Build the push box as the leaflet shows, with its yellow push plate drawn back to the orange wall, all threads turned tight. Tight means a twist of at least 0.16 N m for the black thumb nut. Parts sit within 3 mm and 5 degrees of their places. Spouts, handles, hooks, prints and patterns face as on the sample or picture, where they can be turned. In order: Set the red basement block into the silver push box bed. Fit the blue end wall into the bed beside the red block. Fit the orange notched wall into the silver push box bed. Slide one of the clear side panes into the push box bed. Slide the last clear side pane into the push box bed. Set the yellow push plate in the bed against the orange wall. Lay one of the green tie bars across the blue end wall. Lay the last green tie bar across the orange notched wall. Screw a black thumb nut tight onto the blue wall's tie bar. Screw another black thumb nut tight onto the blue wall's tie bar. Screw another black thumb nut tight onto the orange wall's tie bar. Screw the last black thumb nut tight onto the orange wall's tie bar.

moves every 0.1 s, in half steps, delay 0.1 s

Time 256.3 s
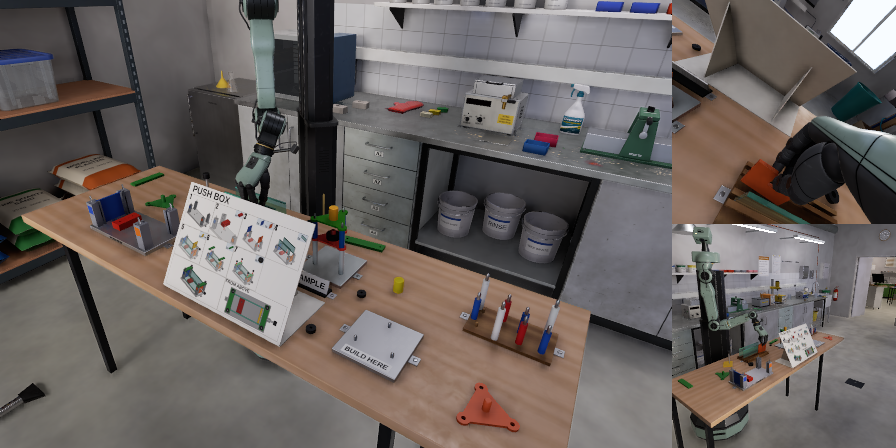C530 R442654554506599508441510420000t520547648i531566650m508566650r487550571e437618657

R450458486498470500500t501510497i499495498m499495498
R442468486498466498500t501511497r500501498
R442474486498464498500r500501499
R444478484496464500500
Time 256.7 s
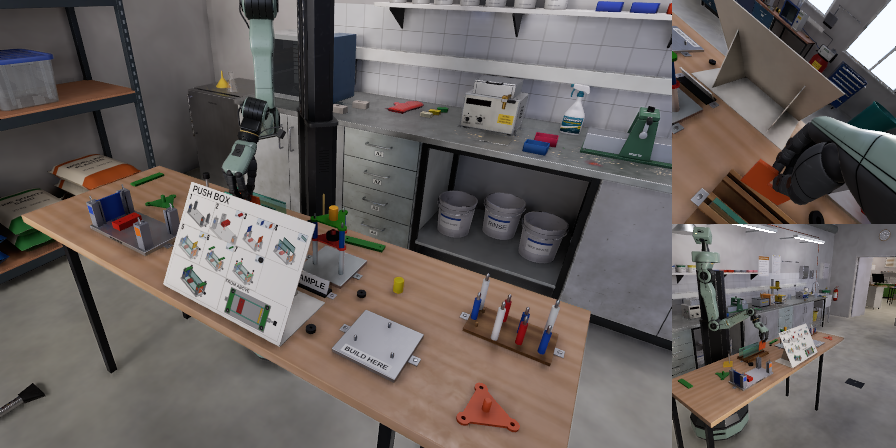C530 R433646551505600508458509410000t520547648i531565650m508566650r487551568e435618656

R444480484496466502500t501511496
R444482486496466500500
R444482486496466500500
R442482486498466500500
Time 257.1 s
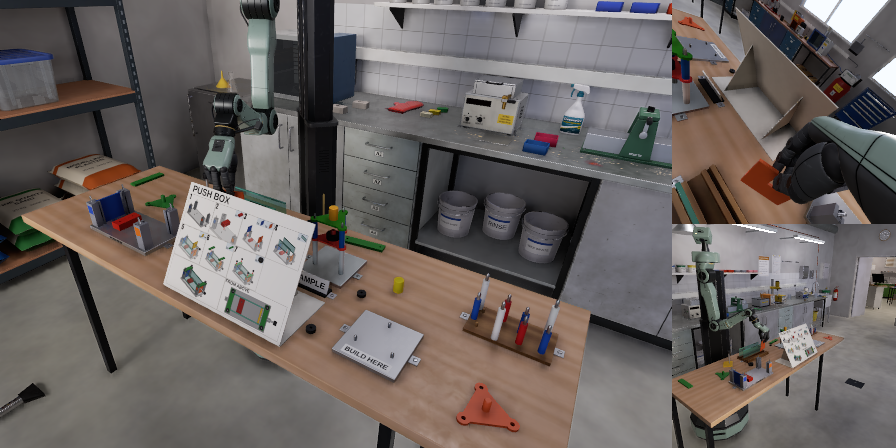C530 R419641547504600506487506401000t520547648i531566650m508566650r487551568e432617651

R442482484498466500500
R444482484498466500500
R444482486498466500500
R444482486496466500500
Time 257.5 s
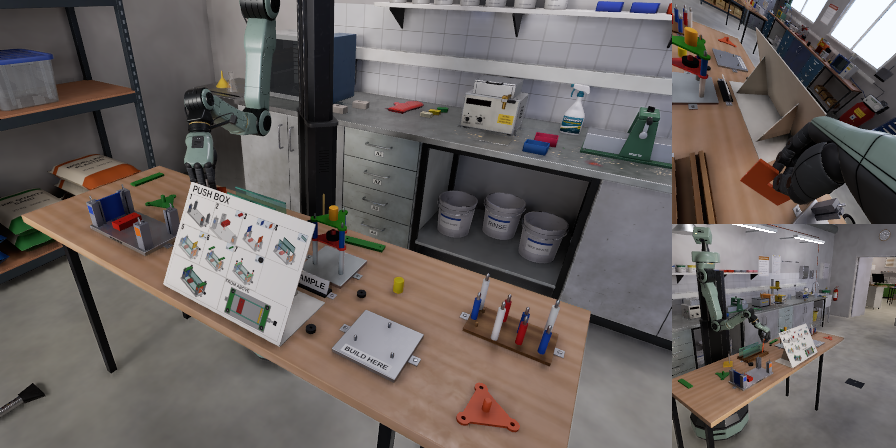C530 R408638544502600505510505401000t520547648i531566650m508566650r487551568e427616644

R444482486496466500500
R444484488498464500500
R444484488498464500500
R444484486498466500500
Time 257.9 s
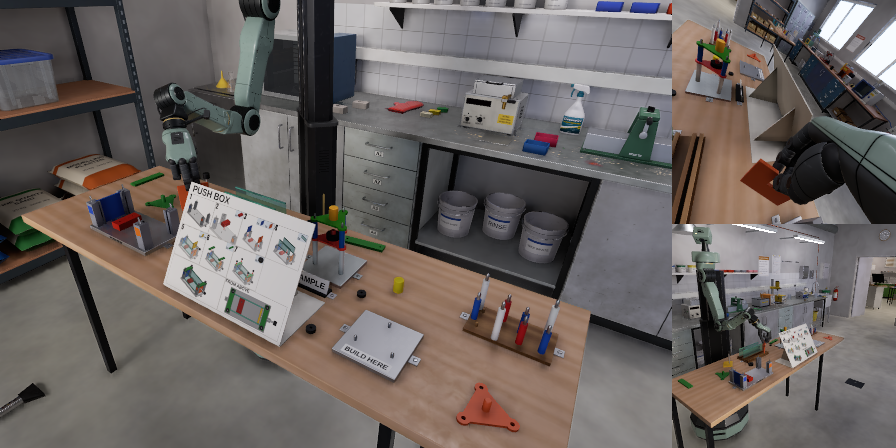C530 R393634541501600503540502409000t519547648i531566650m508566650r487551568e414610631

R444486488498466500500
R444488488498466500500
R444490490498466500500
R446494492498466502500
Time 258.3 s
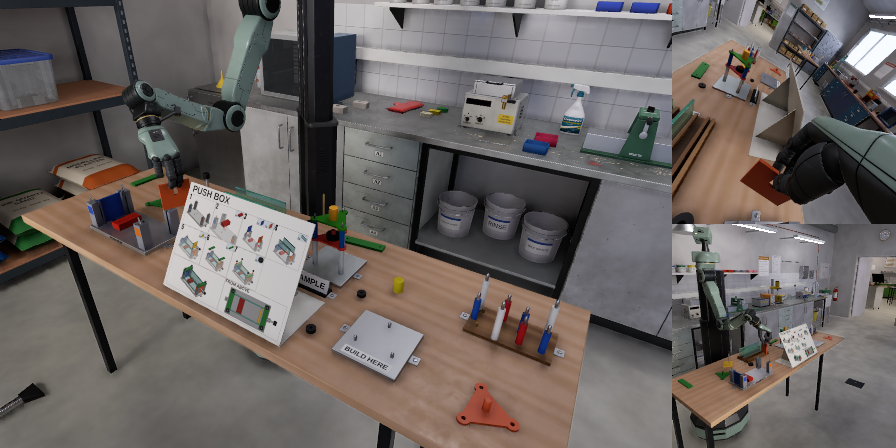C530 R381631538501600501563500423000t519547648i531566650m508566650r487551568e403603622

R446500494498466502500
R450508498498468500500
R456516498498472500500
R472522500500482502500
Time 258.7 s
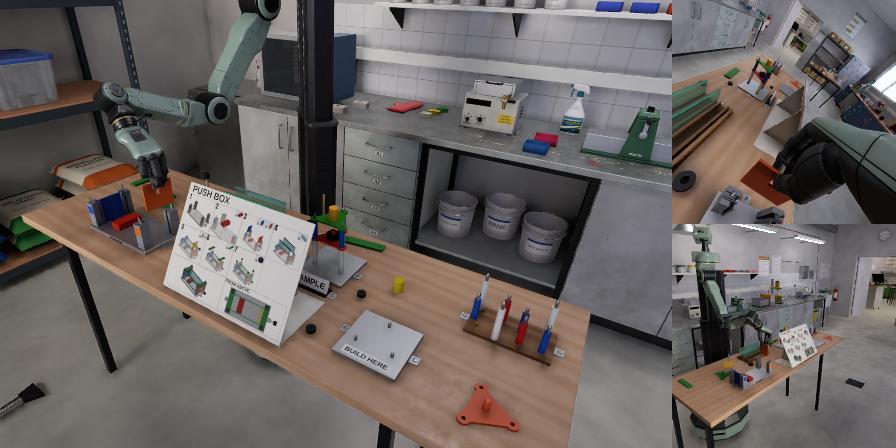C530 R369632537501600500581499441000t519547648i531566650m508566650r487551568e393594615

R486524500500492502500
R494516500500496502500t500508498
Rt500507498m500496498
Ri499496498
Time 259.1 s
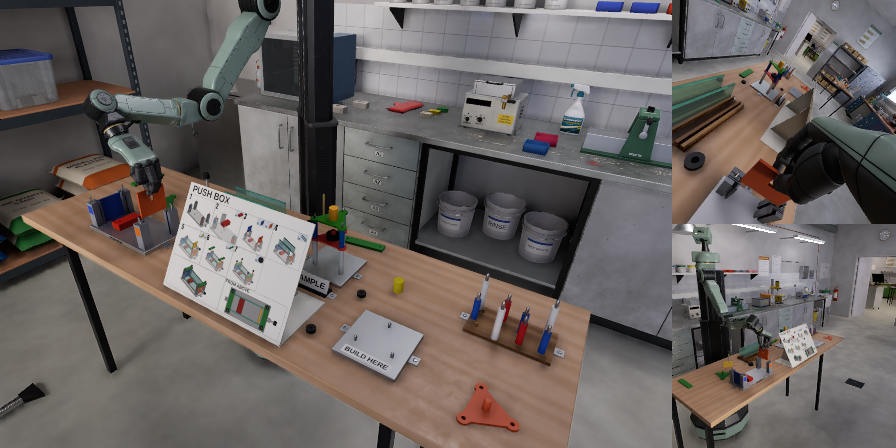C530 R366636537500600500585500447000t519547649i531566650m508566650r487551568e392593614

hold
hold
hold
hold
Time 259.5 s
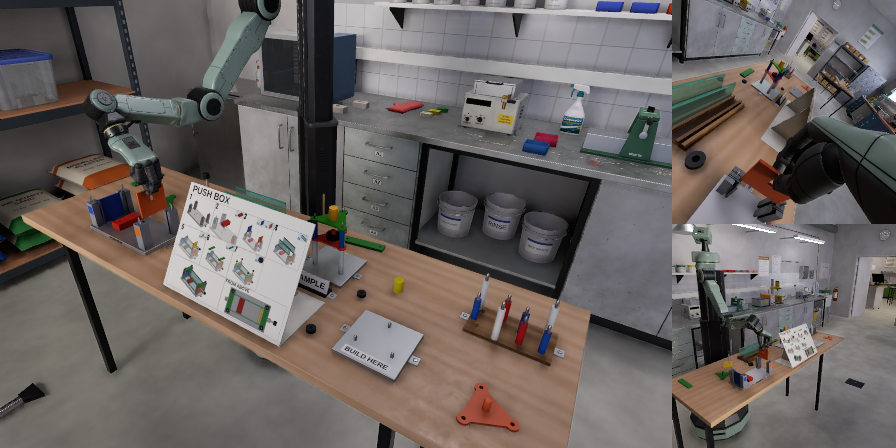C530 R366636537500600500585500447000t519547649i531566649m508566650r487551568e392593614

hold
R500506502498502498500
R500512502496504498500
R500512502496504498500
R500508500
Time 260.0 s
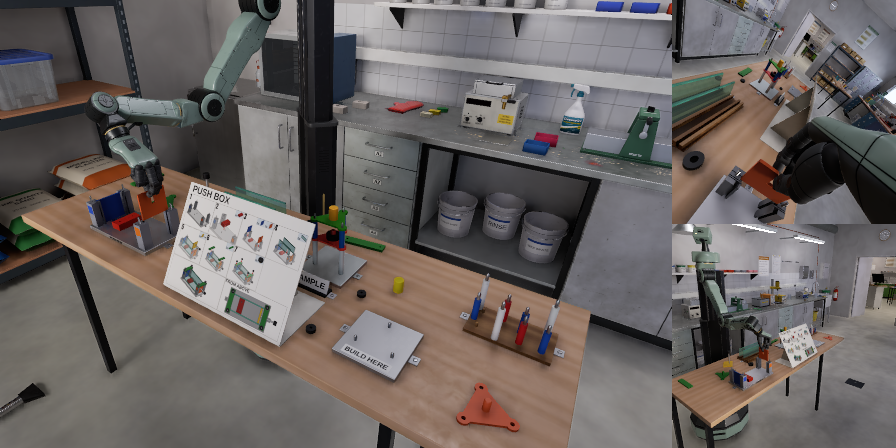C530 R366638537501600498584498445000t519547649i531566649m508566650r487551568e392594615

R500508500
R500512500
R500514500
R500512500
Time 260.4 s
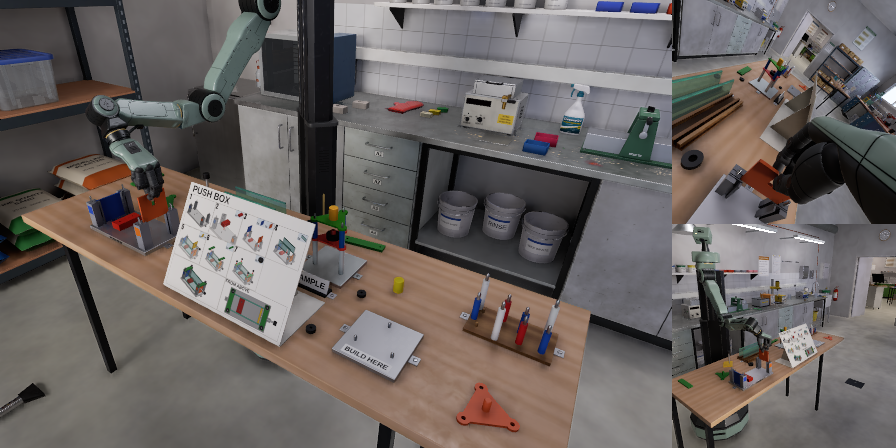C530 R366641537501600498583498445000t519547649i531566649m508566650r487551568e392595616

R500506500
Rt500509497m500495498
Rt501511497i499495499
Rt501511496
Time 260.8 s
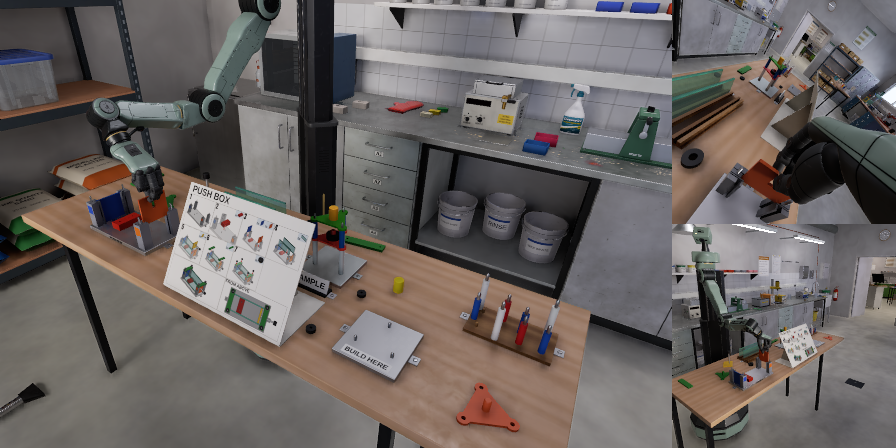C530 R366642537501600498583498445000t519547649i531566650m508566650r487551568e392595616

R500502500i499494498m499494497
R500516500
R500530502
R500540502
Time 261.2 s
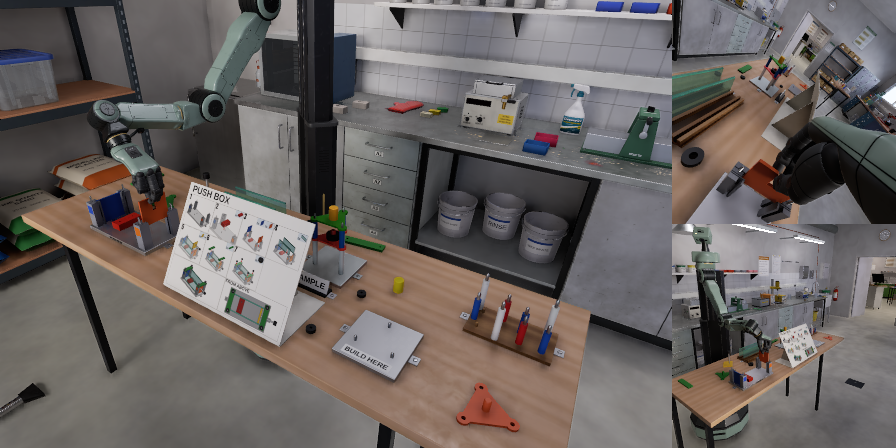C530 R366646537501600498584498445000t519547648i531565650m508566650r487551568e393595616

R500546500
R500548500
R500546500
R500534500500500502500
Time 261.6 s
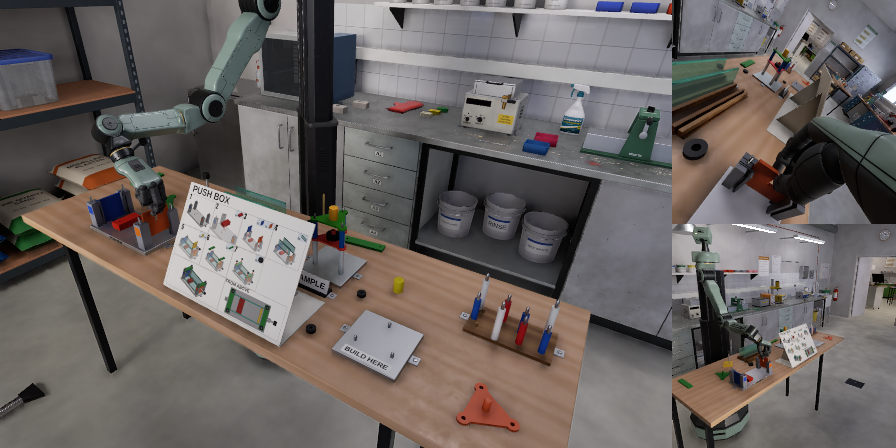C530 R366656537501600498584498445000t519547648i531565650m508566650r487551568e393595616

R500522500
R500514500
R500512502t500507498i499497499m500496498
hold
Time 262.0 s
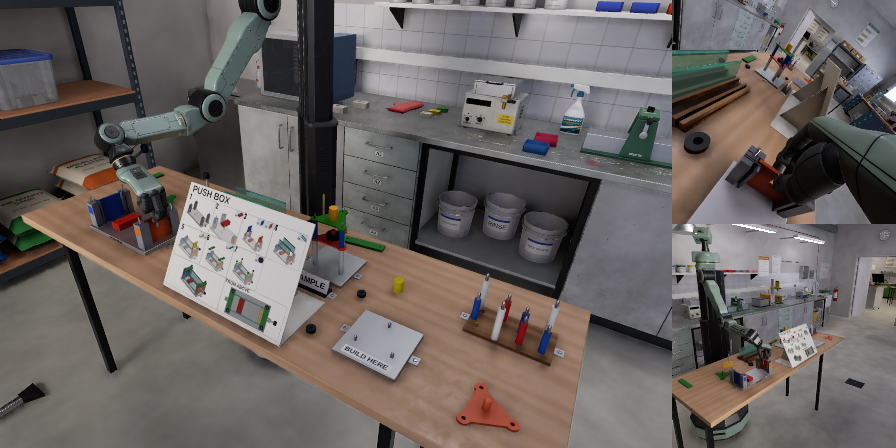C530 R366660537501600498584498445000t519547648i531565650m508566650r487551568e393595616

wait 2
Rt500506498m500497499
R500498500t500502500i500499500m500499500
Rt500499500i500501500m500501500
R500498500
Rt500499500i500501500
Rt500499500i500501500m500501500
Rt500497500i500503500m500503500
